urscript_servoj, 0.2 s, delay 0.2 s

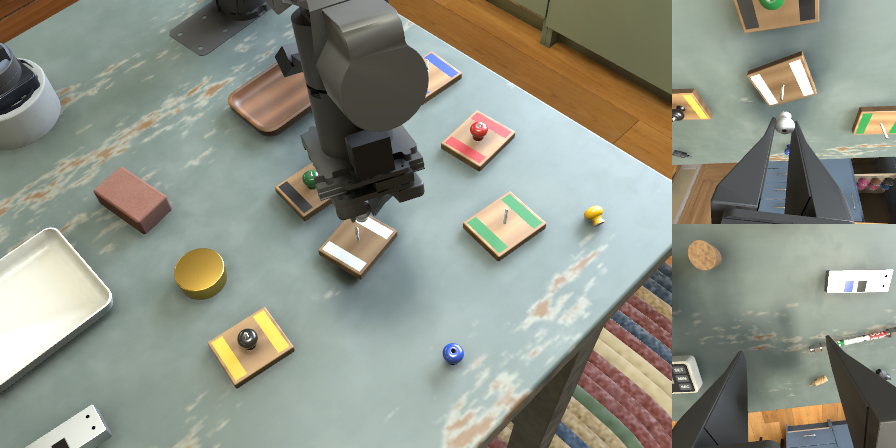R joints 0 30 69 86 88 0, 398 -293 116, -8 3 -100, 0 100 3, 75. L joints 25 20 93 47 89 -3, 423 130 65, 30 -16 -94, 48 88 0, 17. Camera 708 -130 586, -45 36 -82, 72 69 -9
servoj([0.0044, 0.5212, 1.2031, 1.5013, 1.5368, -0.0003]) # right
rq_move(0) # right
servoj([0.4369, 0.3528, 1.6298, 0.8155, 1.5514, -0.0571]) # left
rq_move(198) # left

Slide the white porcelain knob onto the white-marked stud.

servoj([0.4497, 0.3488, 1.6651, 0.7842, 1.5511, -0.0621]) # left
rq_move(232) # left
